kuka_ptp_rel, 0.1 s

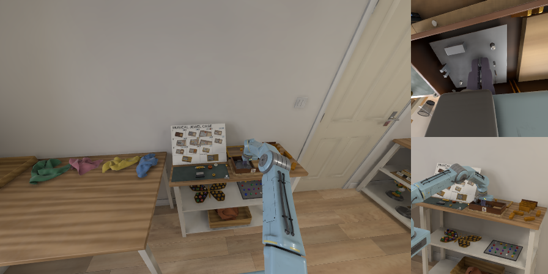R joints 24 70 23 50 -39 59 -21, 770 -189 837, 22 0 -98, 0 -100 0, 4. Torso joints 524. Base. Camera 30 176 1535, 85 -8 -52, -10 -100 0

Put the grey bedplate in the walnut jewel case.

PTP_REL {A1 -0.03, A2 0.29, A3 -0.04, A4 -0.10, A5 0.03, A6 -0.22, A7 0.06}
GRIP(0.0)
